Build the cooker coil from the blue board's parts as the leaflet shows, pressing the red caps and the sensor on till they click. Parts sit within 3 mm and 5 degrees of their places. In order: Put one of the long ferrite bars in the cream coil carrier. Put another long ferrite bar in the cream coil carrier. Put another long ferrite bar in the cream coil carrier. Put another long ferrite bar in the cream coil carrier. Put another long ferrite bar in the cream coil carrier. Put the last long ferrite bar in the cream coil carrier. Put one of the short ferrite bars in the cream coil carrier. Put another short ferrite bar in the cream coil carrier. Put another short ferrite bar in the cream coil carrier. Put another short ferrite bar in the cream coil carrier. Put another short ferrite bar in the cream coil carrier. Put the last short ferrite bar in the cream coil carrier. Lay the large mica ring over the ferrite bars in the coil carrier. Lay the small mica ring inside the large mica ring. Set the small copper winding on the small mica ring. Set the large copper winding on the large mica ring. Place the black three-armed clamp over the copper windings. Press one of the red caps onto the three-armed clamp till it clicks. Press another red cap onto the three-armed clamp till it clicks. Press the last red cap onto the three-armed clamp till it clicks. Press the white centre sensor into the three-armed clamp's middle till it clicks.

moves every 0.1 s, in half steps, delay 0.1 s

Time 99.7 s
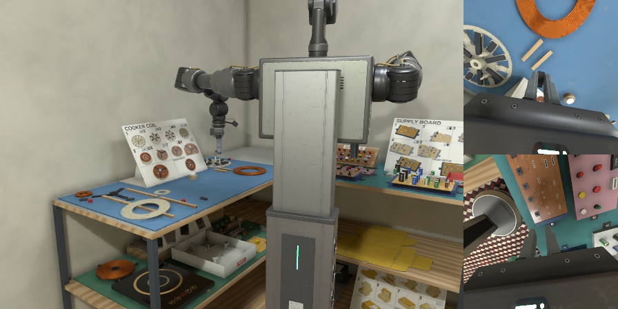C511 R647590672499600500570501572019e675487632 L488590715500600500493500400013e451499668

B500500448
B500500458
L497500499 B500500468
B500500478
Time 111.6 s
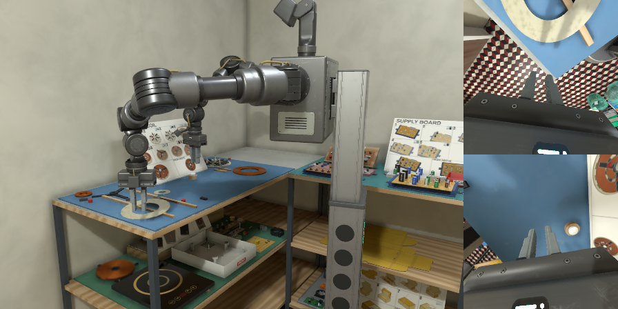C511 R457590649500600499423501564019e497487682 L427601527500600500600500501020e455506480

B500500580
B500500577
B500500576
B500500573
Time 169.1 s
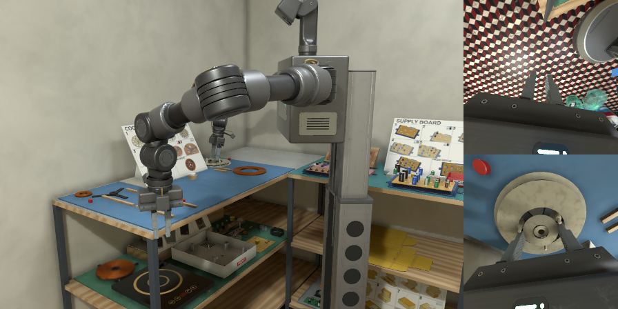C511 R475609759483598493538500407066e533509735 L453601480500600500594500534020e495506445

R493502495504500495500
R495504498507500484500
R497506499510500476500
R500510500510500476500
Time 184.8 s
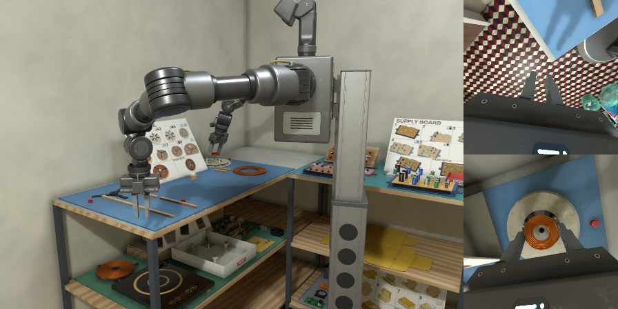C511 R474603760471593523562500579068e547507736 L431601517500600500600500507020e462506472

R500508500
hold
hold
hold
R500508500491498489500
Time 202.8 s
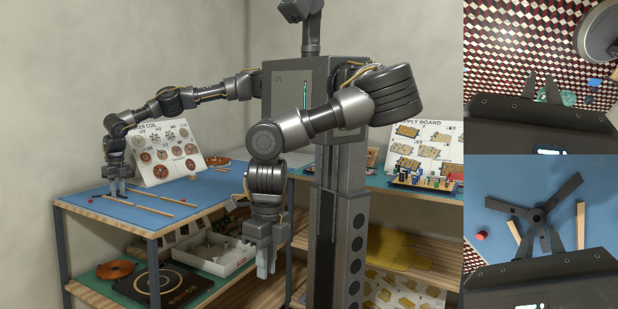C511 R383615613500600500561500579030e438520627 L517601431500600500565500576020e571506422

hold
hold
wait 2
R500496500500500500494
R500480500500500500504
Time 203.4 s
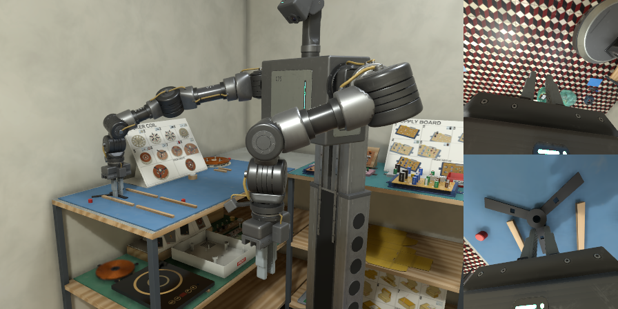C511 R383615613500600500561500579015e438520627 L517601431500600500565500576020e571506422

R506462499500504500500
R533442489502522499500
R561432482503540501500
R586436491501542502500
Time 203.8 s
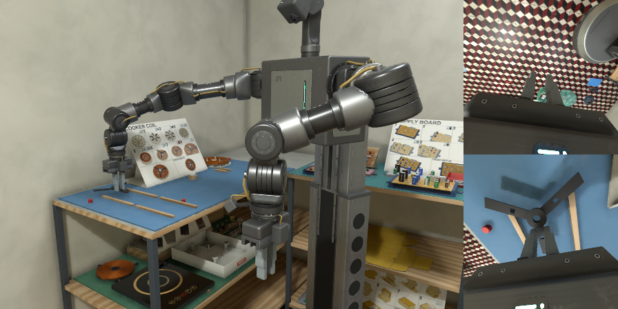C511 R388605610499600501572500570015e437512638 L517601431500600500565500576020e571506422

R602450510500538500500e519458608
R609462531499538498500e523452604
R614472549501538497500e531462602 Le500502500
R614472558499542498500e539474602 Le499502498
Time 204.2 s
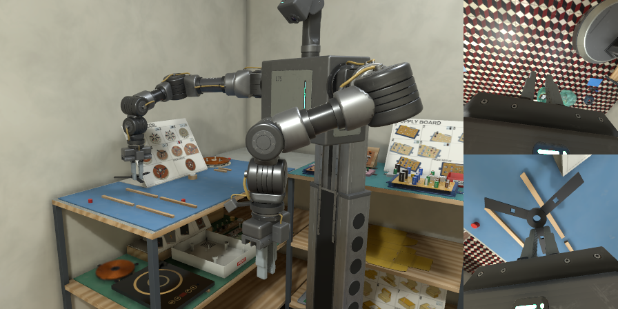C511 R410596615499600501588501548015e442504660 L517601431500600500565500576020e571506422

R610470558499544498500e544476595
R603470553498542497500e543478581
R591478543498536497500
R566488532500528496500
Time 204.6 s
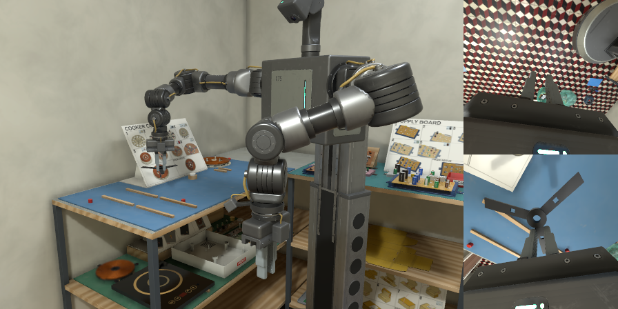C511 R430590626499600500598501522015e451500678 L518601431500600500565500576020e571506422

R544498521501520497500
R522502511
hold
hold
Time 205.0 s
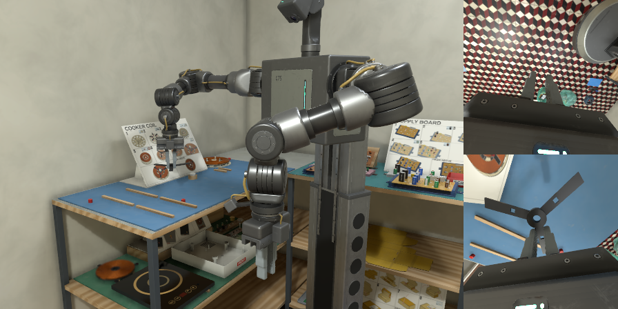C511 R436590629500600500599500513015e454500682 L517601431500600500565500576020e571506422

hold
B500500497
B500500488
B500500474
L497498504 B500500459
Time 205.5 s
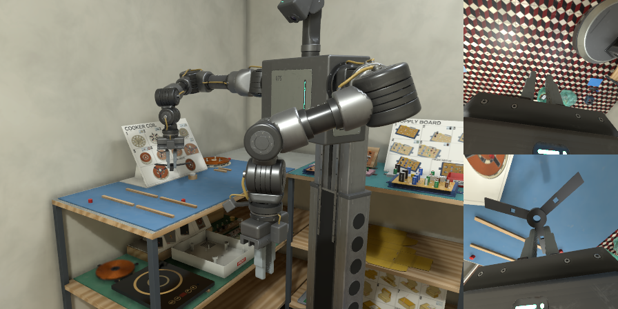C511 R437590631500600501599500511015e457500686 L514602432500600500567500574020e566506422

R500502504 L496498505 B500500446
R501502506 B500500437
R502500503498502501500 B500500430
B500500427
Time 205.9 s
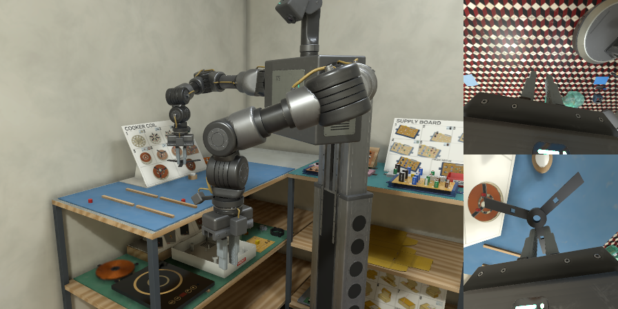C511 R448590655500600500600500494015e479501707 L490601446500600500579500562020e537506427

L500500500 B500500427
R501500502 B500500430
B500500437
R500500500 B500500447
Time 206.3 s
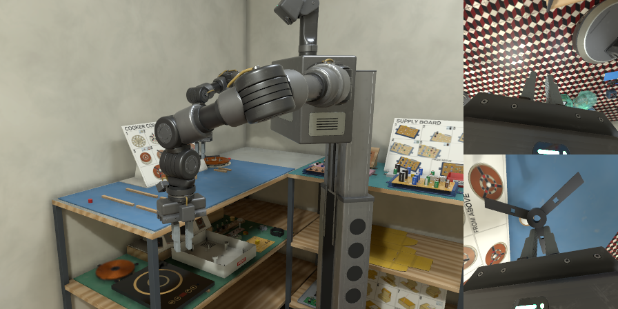C511 R468590681500600500596500472015e509501725 L463601468500600500590500544020e506506439

B500500458
R500498496 L503500496 B500500471
R498498497 B500500486
R497498495502498499500 L502500495
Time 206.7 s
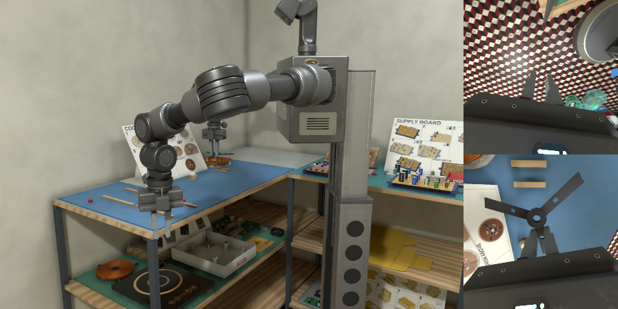C511 R480590693500600500592500461015e523501731 L452601482500600500594500533020e493506446

hold
hold
hold
hold
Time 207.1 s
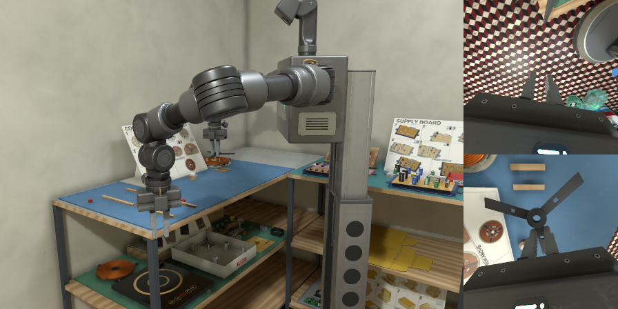C511 R480590692500600501592500462015e522501730 L452601481500600500594500533020e494506446

R500502521498506501500
R497506543498516501500
R496510575497526502500
R496514600497534502500
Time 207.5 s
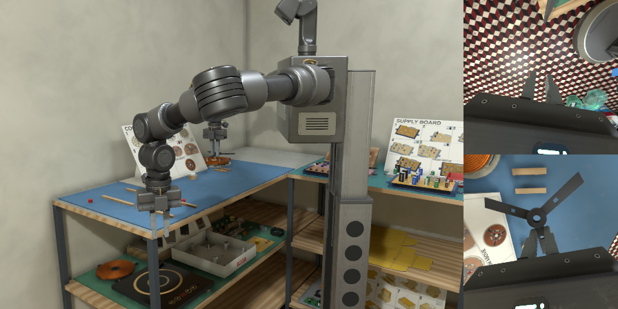C511 R479590697500600500590500457015e524501731 L452601481500600500594500533020e494506446

R503514620497538502500
R507512627498536501500
R502514627501534502500
R492516626504534500500
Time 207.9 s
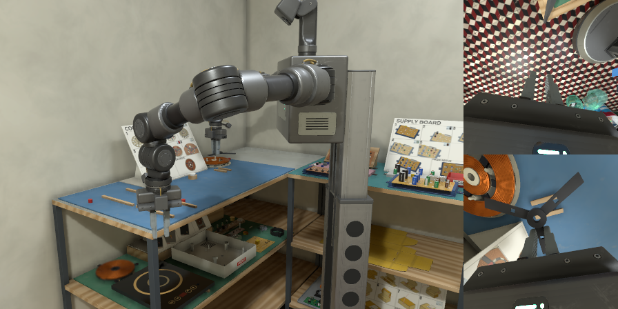C511 R480593723498600497575499434015e537504736 L452601481500600500594500533020e494506446

R470520620503538498500e465500490
R447522610503542498500
R428522593503542498500
R425524574503540498500
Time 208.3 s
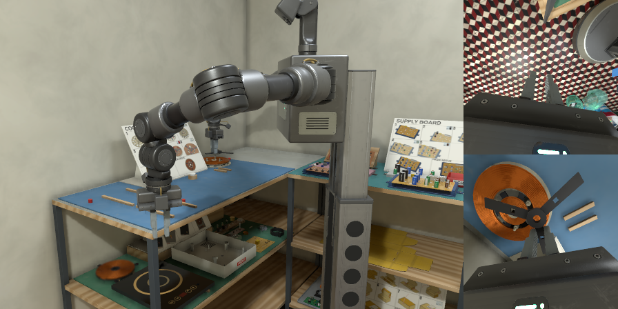C511 R473598747499600498554499416015e524505731 L452601481500600500594500533020e494506446

R439526547503530498500
R464530525503518498500
R484524509
R494516501
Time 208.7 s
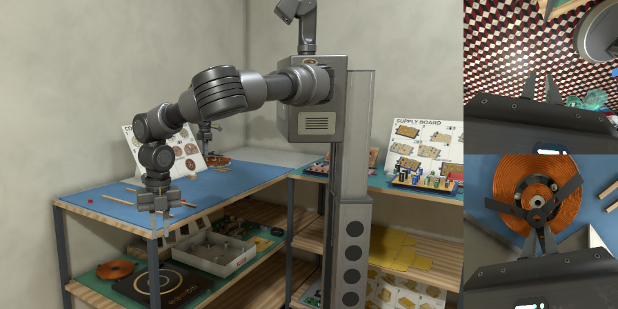C511 R463603756500600500538500407015e510510724 L451601481500600500594500533020e494506446

R499508498
R500504500
R500502500
hold
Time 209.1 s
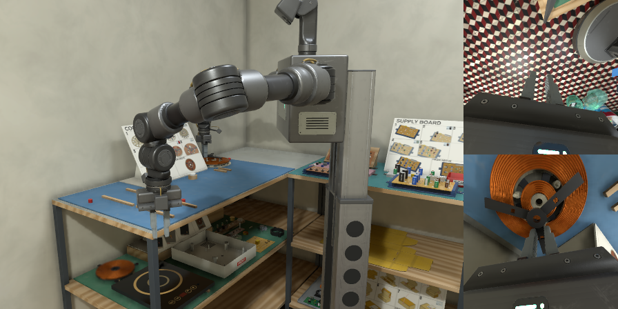C511 R462605756500600500537500407015e508512722 L452601481500600500594500533020e494506446

hold
hold
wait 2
R506500499
R513500499
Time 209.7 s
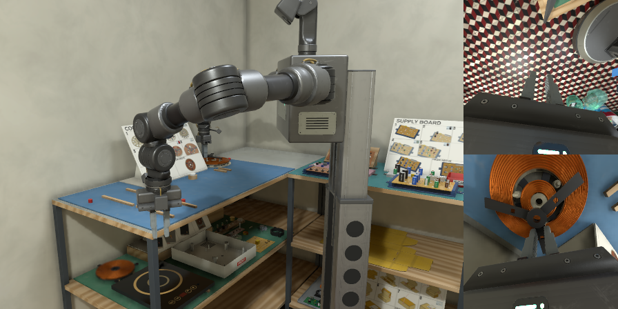C511 R462605756500600500538500407015e509512722 L452601481500600500594500533020e494506446

R521500500
R523500501498502501500
R522500499
R518500499
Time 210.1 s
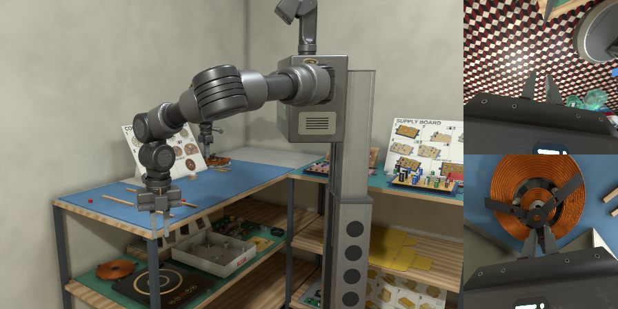C511 R466605756500600500537500407015e515511726 L452601481500600500594500533020e494506446

hold
R502502499
R500506500e499498498
R500508500e499498498
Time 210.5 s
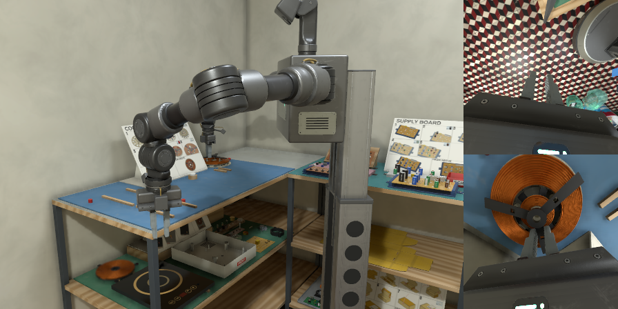C511 R468606756500600500537500407015e516511727 L452601481500600500594500533020e494506446

R500510500
R502510499
R502512499
R500512500
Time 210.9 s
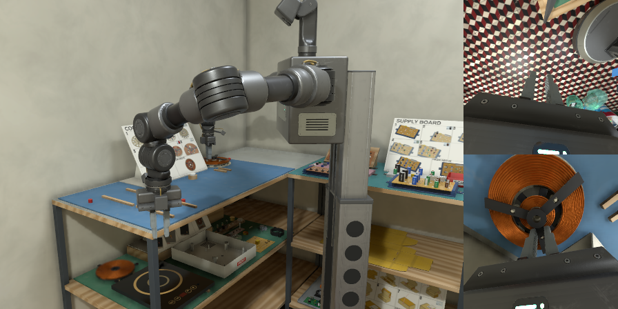C511 R468608756500600499537500407015e515511727 L452601481500600500594500533020e494506446

R500510500
hold
R500502500
hold
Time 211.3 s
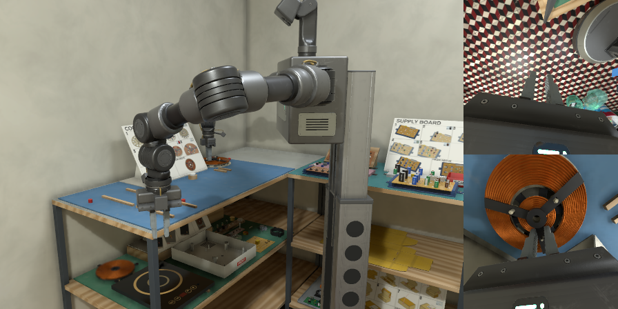C511 R468610756500600500537500407015e515513726 L452601481500600500594500533020e494506446

hold
R500502500500500500510
R500502500500500500509
hold
R500500500
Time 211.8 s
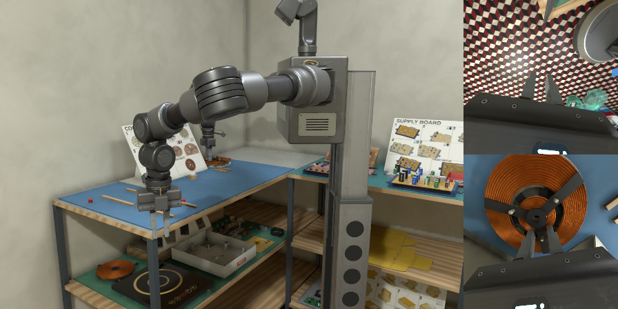C511 R468610756500600500537500407024e515513726 L452601481500600500594500533020e494506446

R501490497500498500500
R502472495500496500500
R509458470499482503512
R518456430499460503500
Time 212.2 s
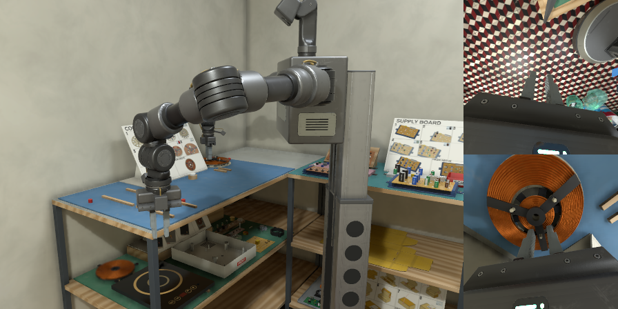C511 R468605754500600500542500409024e519509729 L451601481500600500594500533020e494506446

R529464397499440503500
R532474381500430500500
R529486376501424497500e525484511
R521498378504422495500e494486501
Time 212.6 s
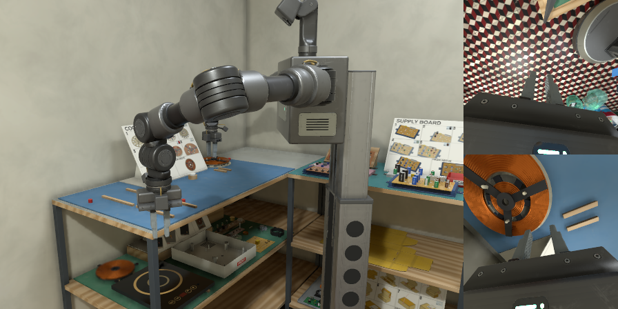C511 R474599731499600500578501438036e530504734 L452601481500600500594500533020e494506446

R516504377504422495500
R512500374501420497500
R512496381497424499500
R517500394496432500500
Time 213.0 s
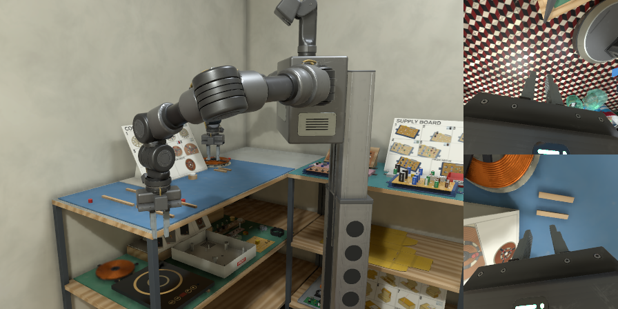C511 R477599706500600502599501488036e524503731 L452601481500600500594500533020e494506446

R519508419495448498500
R514514447496464497500
R509512470497480499500
R504506486
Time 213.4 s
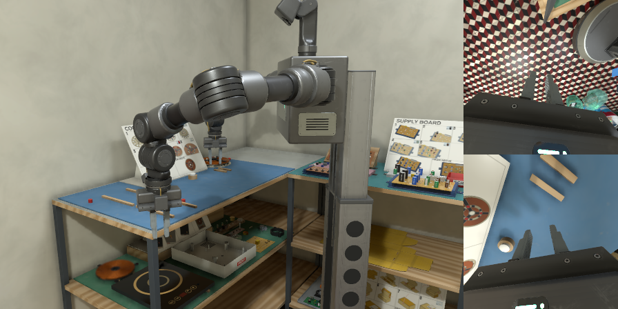C511 R480601693500600500599500517036e520505729 L452601481500600500594500533020e494506446

R501500497500498500500
hold
R500500500
hold
B500500507
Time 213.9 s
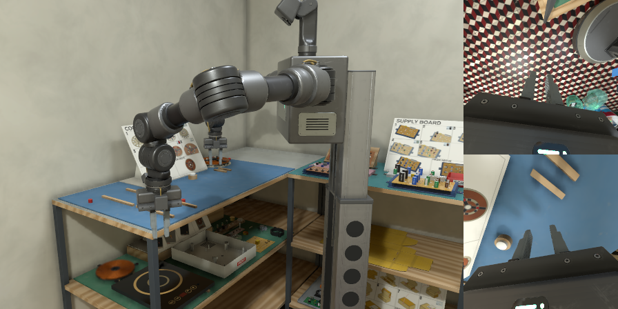C511 R480601693500600500598500518036e520505729 L452601481500600500594500533020e494506446

B500500521
L501500497 B500500536
R498498497 L502502495 B500500549
R497498495 L502502495 B500500559
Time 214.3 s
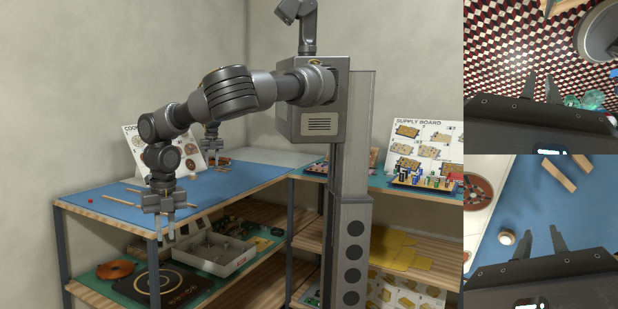C511 R472602686500600500597500525036e506505723 L459601472500600500592500540020e507506439

L503500496 B500500568
B500500572
B500500574
B500500573
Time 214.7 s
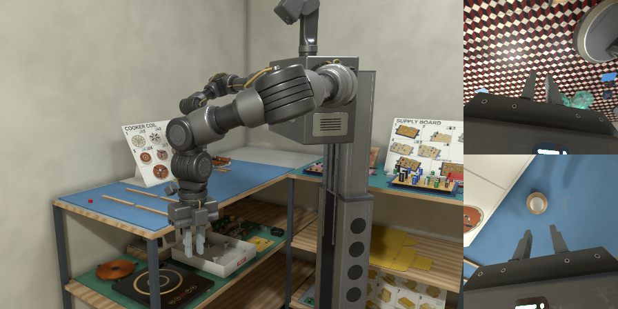C511 R452601661500600500590500544036e477505704 L484601450500600500582500558020e538506426

B500500568
B500500560
B500500549
B500500537
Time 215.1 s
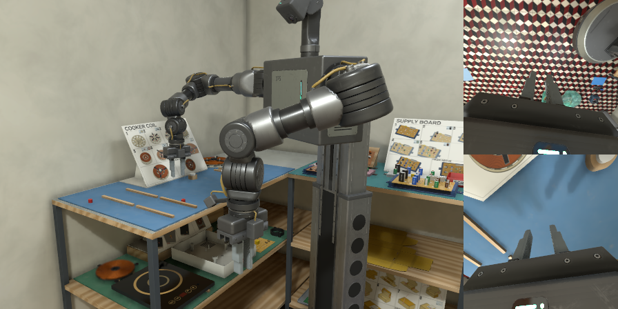C511 R438601635500600500579500561036e455505683 L511601433500600500569500573020e567506422

L497498504 B500500522
R500500504 B500500509
L497500504
hold
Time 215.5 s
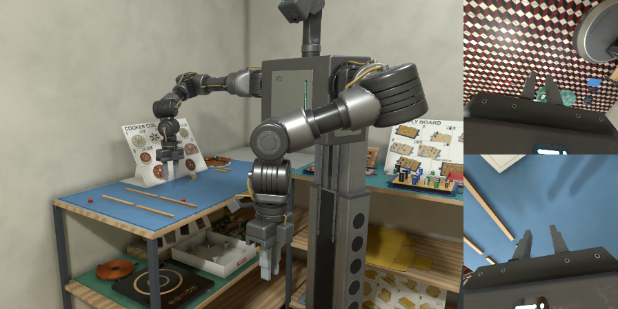C511 R435601627500600500576500566036e451505678 L519601430500600500564500576020e573506421

L500500500
hold
hold
hold
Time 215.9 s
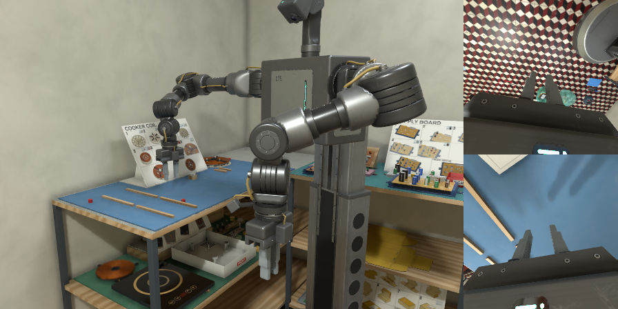C511 R435601627500600500576500565036e451505679 L519601430500600500564500576020e573506421

R497500499500498500500
R480500493501490502500
R455498481505480504500
R422498468508462510500
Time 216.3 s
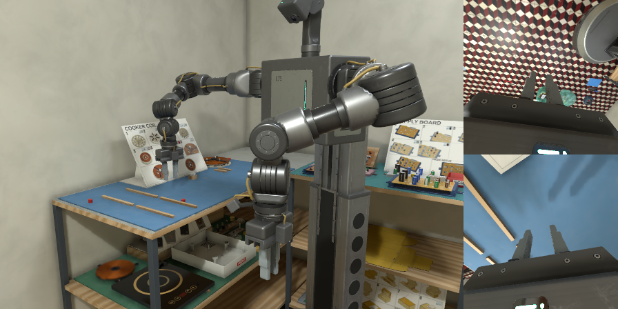C511 R434601627500600500574500567036e451505678 L519601430500600500565500576020e573506421

R392498455510446513500
R378498449509432516500e463488417
R371496446509424520500
R372494448506422524500
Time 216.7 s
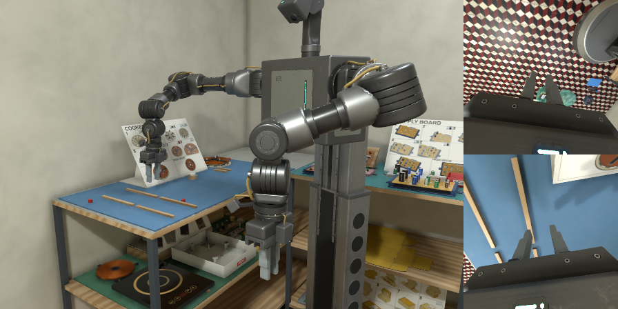C511 R414601618491600504546500589036e443504664 L519601430500600500564500576020e573506421

R374496447504420523500
R375496444501422522500
R374496442497424523500
R377500443496432521500e488512438
